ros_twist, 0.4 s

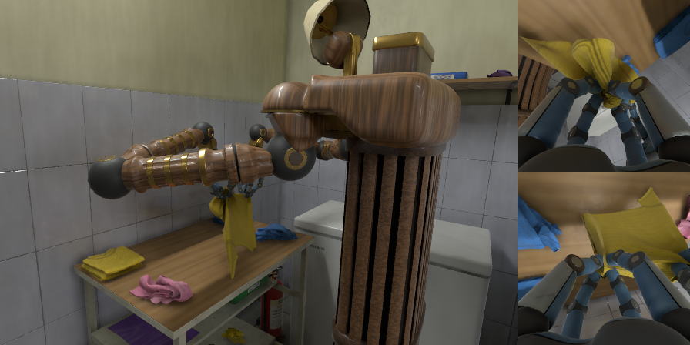R 527 -153 259, 0 26 -97, 71 69 18, 4, tips 0 -10 180, 16 1 179, 0 14 179, -16 2 179. L 528 -14 287, -1 -45 -89, 100 -1 0, 8, tips 0 15 178, 15 0 178, 0 -12 179, -15 0 178. Base. Camera -290 898 592, 57 -80 -17, -81 -59 3

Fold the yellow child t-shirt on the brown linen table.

right_twist: {linear: {x: 0.000, y: 0.000, z: 0.007}, angular: {x: 0.00, y: 0.00, z: 0.00}}
right_gripper: {position: 0.000}
right_thumb: {thumb_x: 0.000, thumb_y: 0.000, thumb_z: 0.000}
right_index: {index_x: 0.000, index_y: 0.000, index_z: 0.000}
right_middle: {middle_x: 0.000, middle_y: 0.000, middle_z: 0.000}
right_ring: {ring_x: 0.000, ring_y: 0.000, ring_z: 0.000}
left_twist: {linear: {x: 0.000, y: 0.002, z: 0.008}, angular: {x: 0.00, y: 0.00, z: 0.00}}
left_gripper: {position: 0.000}
left_thumb: {thumb_x: 0.000, thumb_y: 0.000, thumb_z: 0.000}
left_index: {index_x: 0.000, index_y: 0.000, index_z: 0.000}
left_middle: {middle_x: 0.000, middle_y: 0.000, middle_z: 0.000}
left_ring: {ring_x: 0.000, ring_y: 0.000, ring_z: 0.000}
cmd_vel: {linear: {x: 0.000, y: 0.000}, angular: {z: 0.000}}
